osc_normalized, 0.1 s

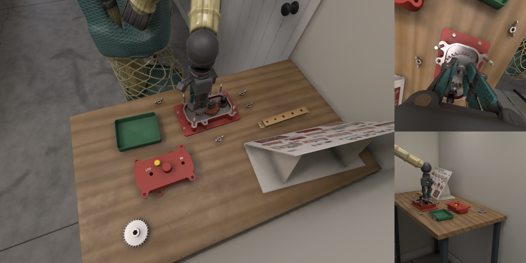R 378 -705 105, -1 0 -100, -39 92 1, 23. Base. Camera 370 -1129 672, 1 47 -88, 100 4 4

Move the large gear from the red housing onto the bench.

[0.002, -0.028, 0.070, 0.000, 0.000, 0.000, 1.00, 0.000, 0.000, 0.000]
